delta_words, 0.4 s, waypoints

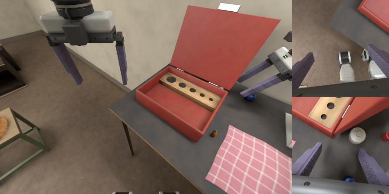R 424 344 375, -43 89 13, 34 2 94, 86. L -133 224 273, 0 100 0, 100 0 0, 128. Head 0 48. Camera 444, 0 74 67, 100 0 0

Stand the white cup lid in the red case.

R left 7 down 12 away 53 tipaway 2 ccw 7 tipleft 2 L left 76 down 46 near 14 tipaway 0
